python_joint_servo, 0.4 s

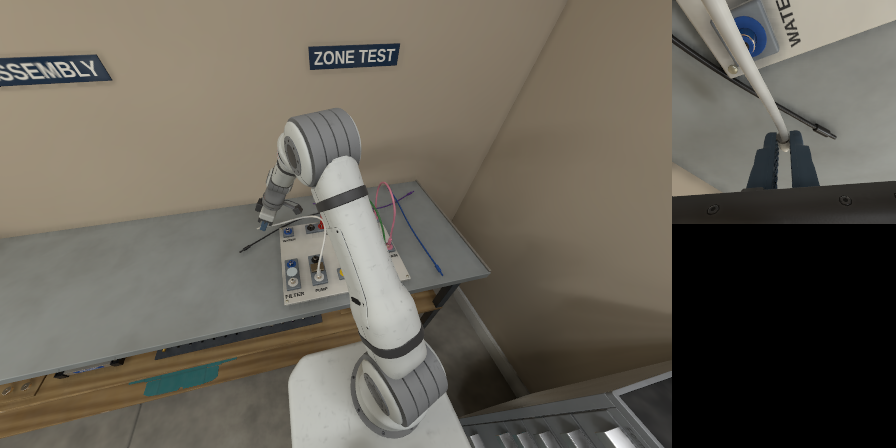R joints -18 36 98 37 36 95, 617 263 76, 12 41 -90, -96 27 0, 10. Torso joints 462. Base. Head -13 46. Camera 3 132 675, 68 -16 -72, -22 -97 0
arm.servo_j([-0.312, 0.635, 1.717, 0.647, 0.633, 1.658])
arm.gripper.move(0.010)
torso.move(0.462)
base.move(0.000, 0.000, 0.000)
head.move(-0.225, 0.802)

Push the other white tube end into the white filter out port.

arm.servo_j([-0.494, 0.510, 1.787, -0.021, 0.852, 2.218])
arm.gripper.move(0.000)
